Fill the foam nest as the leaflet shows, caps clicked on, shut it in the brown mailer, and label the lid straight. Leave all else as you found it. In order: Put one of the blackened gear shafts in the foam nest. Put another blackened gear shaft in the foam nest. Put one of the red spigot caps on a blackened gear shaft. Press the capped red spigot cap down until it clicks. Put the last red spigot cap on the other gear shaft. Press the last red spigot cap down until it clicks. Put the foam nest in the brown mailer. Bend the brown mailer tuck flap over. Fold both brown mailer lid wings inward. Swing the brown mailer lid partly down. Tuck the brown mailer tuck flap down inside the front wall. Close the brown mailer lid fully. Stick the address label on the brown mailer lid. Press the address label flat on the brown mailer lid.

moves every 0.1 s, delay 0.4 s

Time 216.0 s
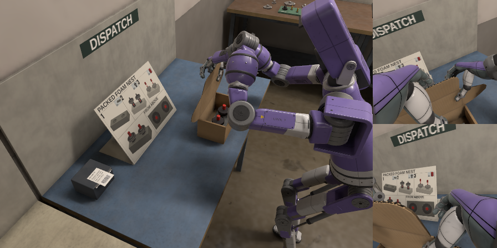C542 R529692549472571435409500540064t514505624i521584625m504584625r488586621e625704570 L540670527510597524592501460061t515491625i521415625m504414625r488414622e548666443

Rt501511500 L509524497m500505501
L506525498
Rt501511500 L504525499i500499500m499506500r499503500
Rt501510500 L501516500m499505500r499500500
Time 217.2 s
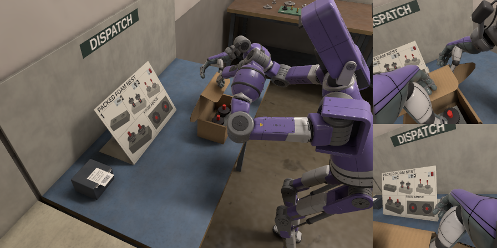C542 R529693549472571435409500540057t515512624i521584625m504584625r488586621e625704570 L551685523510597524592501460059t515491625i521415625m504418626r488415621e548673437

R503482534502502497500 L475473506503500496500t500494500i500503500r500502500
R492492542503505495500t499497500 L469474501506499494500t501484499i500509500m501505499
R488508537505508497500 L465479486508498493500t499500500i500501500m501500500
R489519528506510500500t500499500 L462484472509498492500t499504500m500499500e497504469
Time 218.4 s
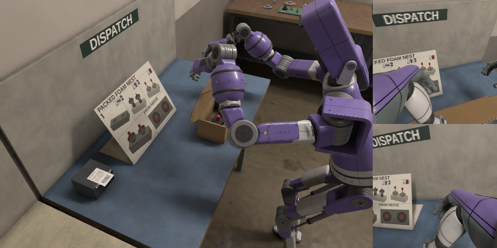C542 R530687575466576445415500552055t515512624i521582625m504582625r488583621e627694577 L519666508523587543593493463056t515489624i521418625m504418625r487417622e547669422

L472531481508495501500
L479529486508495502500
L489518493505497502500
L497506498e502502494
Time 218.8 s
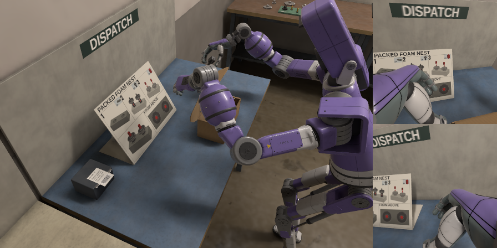C542 R530687575466576445415500552055t515512624i521582625m504582625r488583621e627694577 L504674497523583551594494467056t515489624i521418625m504418625r487417622e550678411

L500500500500499500500
hold
hold
R500513500 L501513500
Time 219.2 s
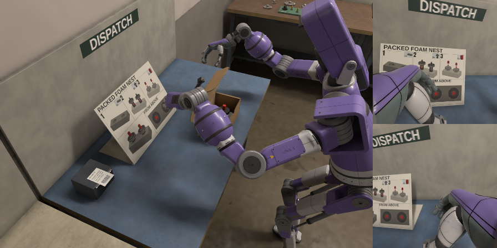C542 R530687575466576445415500552055t515512624i521582625m504582625r488583621e627694577 L493686490518577561596500472056t515489624i521418625m504418625r487417622e553686405

R501526499 L502525500
R505527497500498500500 L505526498500502500500
R510520496500495500500 L510520496500505500500
R516512493500492500500 L516512493500508500500
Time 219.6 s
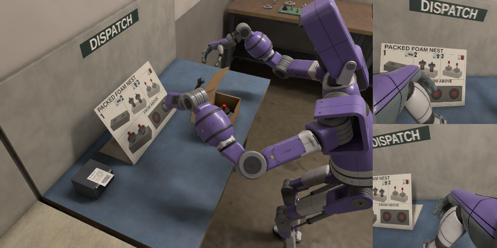C542 R530687575466576445415500552055t515512624i521582625m504582625r488583621e627695577 L492687490517577562596500473056t515489624i521418625m504418625r487417622e553685404

R520503490500490500500 L520504492500510500500
R520500486500489499500 L524501495500512500500
R516500482500489500500 L525500500500512499500
R513500478500488500500 L525499505500511499500
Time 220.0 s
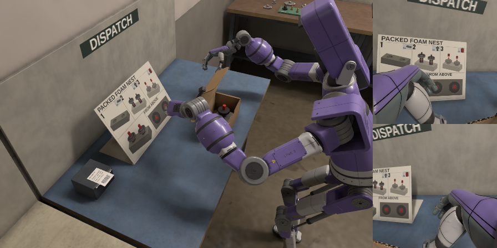C542 R532697574468577444413500549055t515512624i521582625m504582625r488583621e632701576 L495697489519577561595500470056t515489624i521418625m504418625r487417622e556691401

R509500477500489499500 L523500508500511500500t501502500
R506500475499489499500t501498500 L523500512500512500500
R503500474499489500500t501497500 L521500516500511499500t502503500
R498500474500489500500t502496500 L518500519500511500500
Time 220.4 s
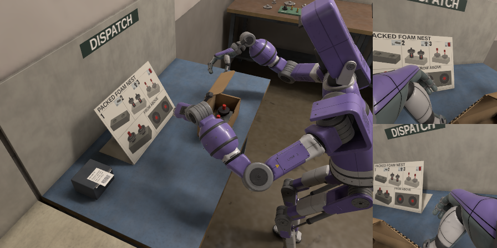C542 R540698567477577440406499535055t515512624i521582625m504582625r488583621e636703577 L505698487529577557589500454055t514487624i521418625m504418625r487417622e559692396

R495500474500489500500t503496500 L516500521500510500500t503503501
R493499477500492500500 L512499521500507500500t504503501
R494500480500496501500t504498500 L511500518501504501500
R504502485502499505500 L514503507503501505500t504501500
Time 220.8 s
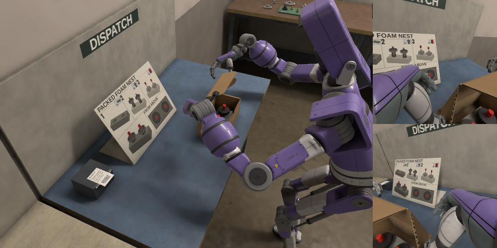C542 R544698557488577437402500519054t513513624i521582625m504582625r488583621e635704576 L515698492538577551580500440055t513487624i521418625m504418625r487417622e558693398

R514504489504500510500t504500500 L518504497505500510500t503500500e511507479
R519506491505500513500t503501501 L519505492505500512500
R518507492505500513500 L518507492505500512500t501499500m500501500r500502500
R517510493505500512500 L517510492506500512500t500491500i500507500m500503500r500506500
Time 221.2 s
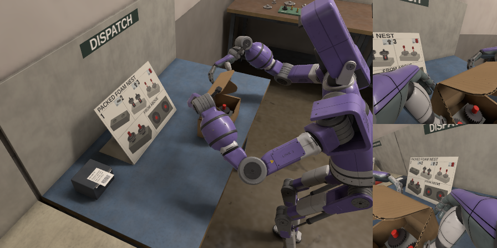C542 R542698547496577436400500506057t514510624i521582625m504582625r488583621e630704573 L521698500543577547573501431058t515490625i521418625m504418625r487417622e556694405

R516511494505500511500t501501500i500499500r500498500 L516512491506500512500t500481498i500513499m500506499
R516513495505500512500t500506500i500496500m500498500r500495500 L514513491505500512500t501474496i500517498m500509498
R514513497505500511500t500510499i500495500m500497500 L512513491504500510500t501485498i500512499m500506499r500504499
R509508498503500506500t500509499 L508509494503501506500t501495499i500512499m500508499
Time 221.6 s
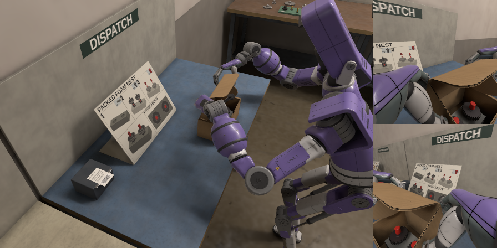C542 R548700543482579442402481506059t516509625i521584625m504582625r488583621e641711573 L528700498530580552571518432060t516491625i521415625m504417625r487417622e562697395

Ri500496500m500496499r500497500 Lt501505501i500506500m500505500
R500501500500500500500i500496500m500495500r500496500 Lt501506501
Rt501502500 Lt502505501i500503500
Rt501501500r500497500 Lt503504501i500502500m500502500
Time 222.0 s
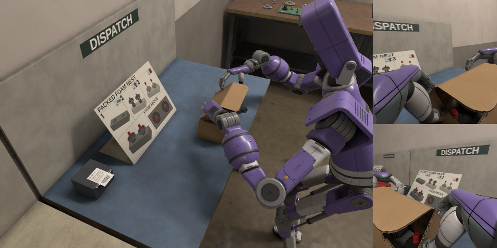C542 R554706541467579448407464504054t515513625i521582625m504582625r488579621e654718570 L534705495516579559566536434034t514472623i521423625m504422625r487423622e570701385

Ri500499500r499500500 Li500501500m500501500
Rt501500500 Lt503503500i499500500
R501496499500500496500t501500500i500501500m500499499r500501500 L501497499497499497500t501501500i499500500m500501500
R503489498500500488500t501497500i500503500m500501499r500504500 L503490497491498493500t499499500i500501500m500501500
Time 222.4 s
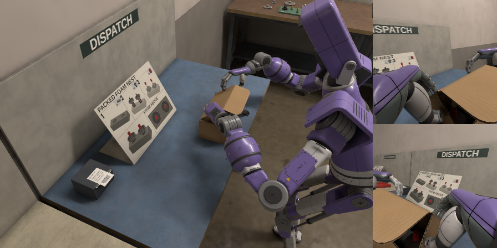C542 R554706541466579449407462503047t514517624i521579625m504579626r488576621e655719570 L534706494515579560565538434037t513478624i521426625m504425625r487425621e571701384

R505484497501500483500t501494501i500505500m500504500r500508500 L505485496487498490500t499499500i501500500m500500499r500499500
R506483498502500482500t501494500i500505500m500504500r500508500 L506484496486498488500t501500500i501499500m500499500r500498500
R506483499502501483500t501496500m500504500 L507483495486498488500t501502500i500498500m500499500r500497500
R505483499501501483500m500502500 L506483495486498489500t501503500i500497500m500498500r500496500
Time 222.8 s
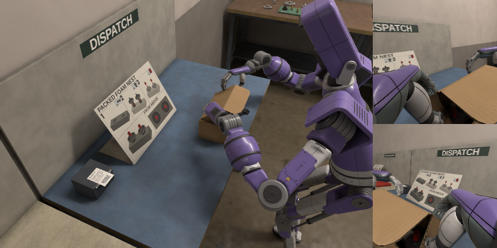C542 R555706541468580449407464503048t514516624i521579625m504579626r487576622e654718570 L534706494516580558566536434042t514481624i520424626m504424625r487425621e571700384

R505484498501501482500 L506484497486498489500t500509500i500492500m500493499r500491500
R504485496503502483500 L505485498486497490500t501508500i500493500m500493499r500494500
R502489494505505485500 L506489501485495493500m501494499
R499495491508508489500e479479501 L506495506486492498500t501503500m500499500r500499500
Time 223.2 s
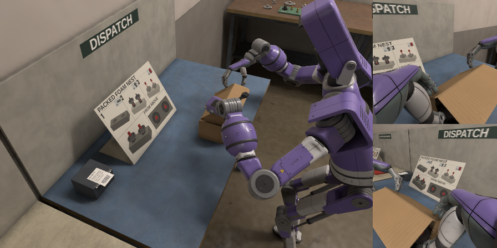C542 R558699540489586451401490503059t515510624i521584625m504584625r487584622e644708577 L537699492528586542572510431044t514481624i521423626m504421626r487423621e563694390

R497499488511510491500m501498500e482477502 L506499511486489502500m500502500
R496501487511511492500m501497500e483476501 L506500512486488503500m500503501
R496501487511511493500m501497500e482476499 L506501512487489503500m500503501
R496502487511511493500m500497500e481476496 L506502512487489503500e491484528
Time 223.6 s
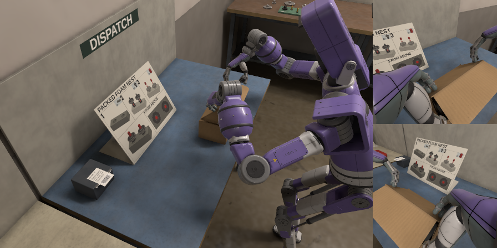C542 R560693538511589456402517510061t515509624i521584625m503587625r487585622e632697578 L541693491539589523576483437061t514490624i521416626m504412625r487416621e555686399

R497502490510509499500e490479500 L505502509492491506500m500503500e494481515
R500504495509505509500m500498500e508483510 L504503504500495512500e499489497
R503506498507501515500e519493514 L504506500506499516500
R503506499506499517500e520503511 L504507499507501517500
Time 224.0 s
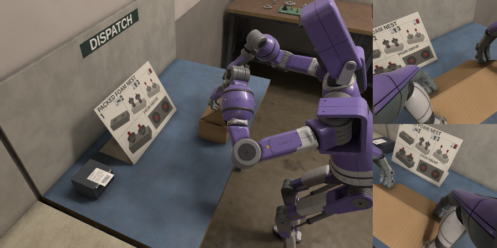C542 R559693534515594468407524527060t515509624i521584625m504585625r487585622e624687578 L543693495533593512585476454061t515491624i521415626m504414625r487415621e550680412

R501508500507499517500e518510507 L501508499507501517500m500499500
R499510501507500517500m500501500e518512505 L498510500507500517500
R496511502505500512500 L495511502505500512500
R490512504 L490512504502500504500
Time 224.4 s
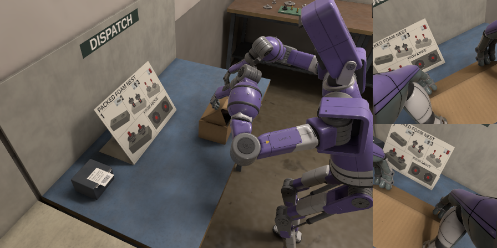C542 R558695532500598481408507538059t515509624i521584625m504583625r487585622e625680581 L544695497513598513592493462060t515491624i521415626m504417625r487415621e549676413

R485513506498500497500 L486512506499500497500
R483512507496500491500 L483512507497500491500
R488511505t500502501 L488511505498500494500
R498511501501500504500t500503501e505512498 L498510501502500504500t500497501
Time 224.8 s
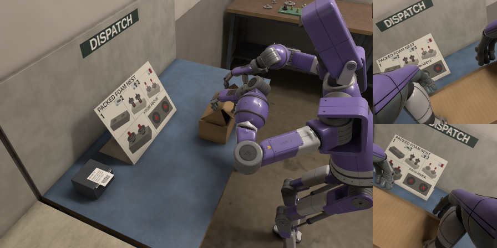C542 R557699532481598489408486538060t515509624i521584625m504583625r487585622e632684584 L542699497494598521591514462061t515491624i521415626m504416625r487415621e551680408

R505510498504500511500t500504500 L505510498504500511500
R508509497506501513500t500502500m500499500r500499500 L508510496505500513500t500496501
R508510497505501512500t500504500i500497500m500497500r500494500 L508509497505500512500t500495500i500502500m500502500r500504500
R508510497504500510500t500505500i500496500m500496499 L508510497504500509500t500493500i500503500m500504500r500505500
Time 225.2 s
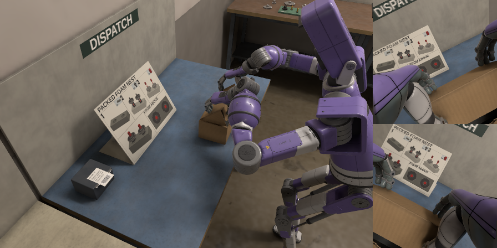C542 R551704535488598486408494538062t515507624i521584625m504584625r487585622e630685582 L537704500501598519592506462062t515493624i521415626m504416625r487415621e551682409

R507507497503499506500t500506500i500496500m500495499r500499500 L507507497503500506500t500494499r500505500
Rt500506500i500497500m500494499r500499500 Lm500506499r500501500
Rt500506500i500497500m500495500 Li500503500m500507499
R501501499t500503500i500498500 Lt500495500i500504500r500501500
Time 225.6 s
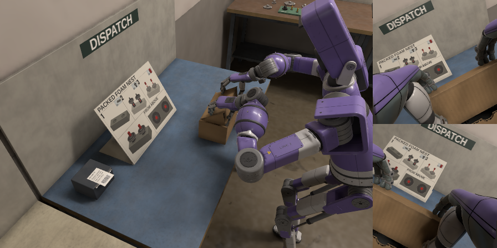C542 R553708534471596493410476537061t515508625i521584625m504585626r487584622e636692583 L539708499484596525590525463061t515491625i521416626m504414625r487416621e554687405

Rt500502500i500499500m500496500
R505500497499500498500t500501500m500498500r500499500 L505499498499500498500t500497500i500501500m500503500r500501500
R513497494497500495500t500501500i500501500m500500499r500501500 L512497495498500495500t500500499i500499500m500499500r500499500
R518495493497500494500t500499500m500501500 L517495493497499493500t500501500i500498500
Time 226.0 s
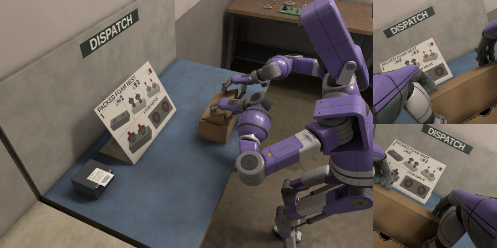C542 R555709533466594496412470536057t515510625i521581626m504585625r487583622e639694583 L540709498479594528588531463057t515489624i521418626m504415625r487417621e555689404

R519495493497500493500t500497500i500502500m500501500r500502500 L518494492497499493500t500503500i500497500m500498500r500498500
R518497493496501491500t500498500i500501500m500499500r500501500 L518496493496500492500t500501500i500499500m500501500r500501500
R516500492495500488500t500498500i500501500m500499500e493492500 L516500493495500489500t500501500m500501500r500499500
R512505494495500488500t500497500i500503500m500501500r500502500 L513506495495500487500t500505500i500496500m500497500r500496500
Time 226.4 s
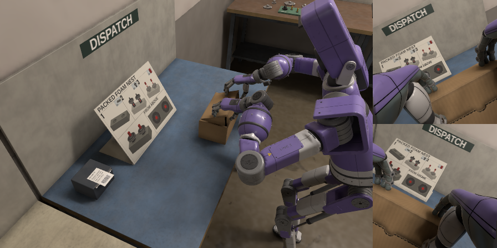C542 R558708532470595493410474536058t515511625i521582626m504586625r487584622e639693583 L544708497483595526589526463057t515487624i521418626m504414626r487416621e554689404

R508512497496500489500 L509512497496500488500
R506514498497500491500 L505514498497500492500m500497500
R503512499 L503512499498500496500
R501509499499500499500 L501509499
